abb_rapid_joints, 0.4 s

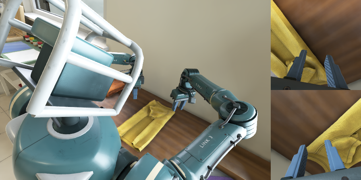R joints 114 20 -114 73 -66 78 -10, 561 -107 112, 7 4 -100, -83 55 -4, 35. L joints 101 35 -89 96 -81 92 14, 478 122 120, 5 -6 -100, 74 67 0, 36. Torso joints 263. Base. Camera -99 -248 614, 70 45 -56, 60 -79 12
T_ROB_R: MoveAbsJ [113.6,19.9,-114.4,72.6,-65.5,78.2,-10.3], vmax, fine, tool0;
T_ROB_R: g_MoveTo 34.6;
T_ROB_L: MoveAbsJ [101.2,34.5,-88.9,96.1,-80.9,92.1,14.5], vmax, fine, tool0;
T_ROB_L: g_MoveTo 36.0;
Set_torso [263.1];
Set_base [0.0,0.0,0.0];

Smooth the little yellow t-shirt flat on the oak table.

T_ROB_R: MoveAbsJ [113.5,18.1,-118.1,67.3,-61.7,77.2,27.9], vmax, fine, tool0;
T_ROB_L: MoveAbsJ [100.6,28.7,-91.1,81.5,-81.2,91.4,45.8], vmax, fine, tool0;
Set_base [-0.1,0.0,0.0];
